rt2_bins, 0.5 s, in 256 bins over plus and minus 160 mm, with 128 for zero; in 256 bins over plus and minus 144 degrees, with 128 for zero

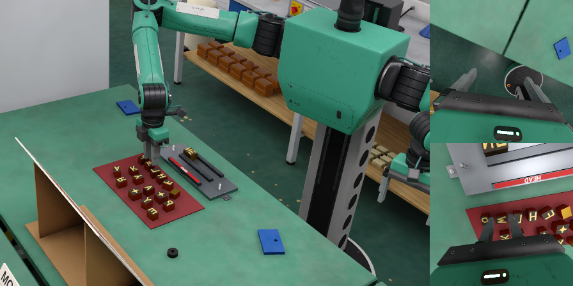R 532 -321 45, -1 0 -100, 24 97 0, 33. L 467 424 233, 0 0 -100, 0 -100 0, 110. Base. Camera 1672 721 1055, -70 -50 -52, -62 78 9

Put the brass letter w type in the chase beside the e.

0 127 128 118 128 128 128 178 128 128 128 128 128 128 0 128 128 128
